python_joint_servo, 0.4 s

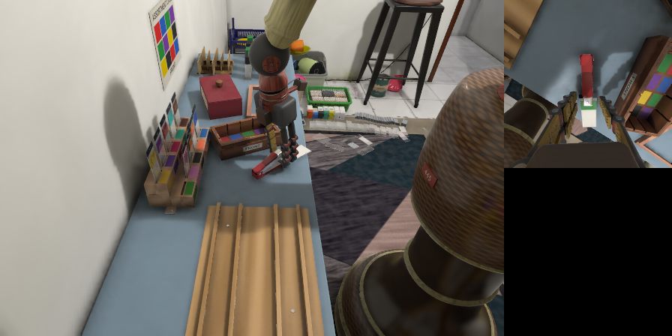R joints 10 33 35 89 -16 31 -36, 528 -126 35, -16 -12 -98, 65 -76 -1, 47. Torso joints 262. Camera 611 536 553, -1 -76 -65, -100 1 0
arm.servo_j([0.174, 0.579, 0.615, 1.549, -0.273, 0.545, -0.632])
arm.gripper.move(0.047)
torso.move(0.262)

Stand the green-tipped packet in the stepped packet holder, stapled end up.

arm.servo_j([0.171, 0.603, 0.626, 1.533, -0.292, 0.526, -0.607])
